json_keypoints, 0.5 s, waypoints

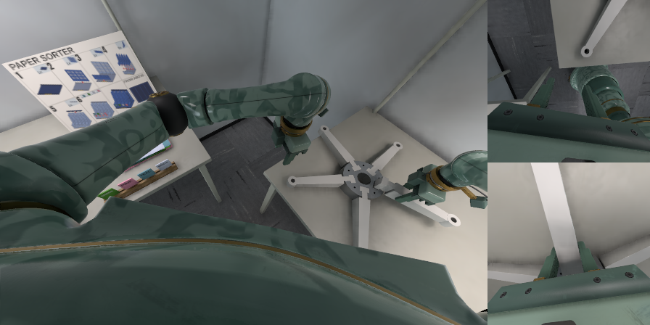R 379 -496 68, -1 0 -100, -91 41 1, 36. L 389 -57 190, 0 0 -100, -89 -46 0, 54. Base. Camera 114 12 618, 45 9 -89, 19 -98 0
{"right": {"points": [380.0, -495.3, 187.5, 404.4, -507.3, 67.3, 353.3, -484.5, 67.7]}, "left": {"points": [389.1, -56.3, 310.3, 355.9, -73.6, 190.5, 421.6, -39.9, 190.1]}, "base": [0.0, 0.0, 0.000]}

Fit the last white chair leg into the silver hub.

{"right": {"points": [380.2, -494.3, 182.4, 400.0, -504.6, 62.2, 358.1, -485.9, 62.5]}, "left": {"points": [388.9, -56.2, 310.4, 355.7, -73.7, 190.6, 421.4, -40.0, 190.2]}, "base": [0.0, 0.1, 0.000]}
